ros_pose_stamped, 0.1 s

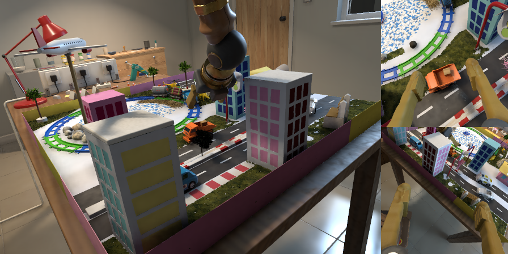R 400 -63 1057, 21 83 -52, 97 -23 4, 100. L 543 430 894, 72 28 -63, 38 -92 3, 67. Camera -100 371 1077, 92 15 -37, 12 -99 -11
right_pose: {position: {x: 0.4001, y: -0.0630, z: 1.0572}, orientation: {x: -0.678, y: -0.549, z: -0.393, w: 0.292}}
right_gripper: {position: 0.1000}
left_pose: {position: {x: 0.5427, y: 0.4299, z: 0.8944}, orientation: {x: -0.885, y: -0.182, z: -0.423, w: 0.072}}
left_gripper: {position: 0.0669}

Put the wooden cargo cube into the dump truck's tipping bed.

right_pose: {position: {x: 0.4002, y: -0.0631, z: 1.0571}, orientation: {x: -0.678, y: -0.548, z: -0.394, w: 0.291}}
left_pose: {position: {x: 0.5226, y: 0.4215, z: 0.9236}, orientation: {x: -0.870, y: -0.178, z: -0.453, w: 0.078}}
left_gripper: {position: 0.0704}
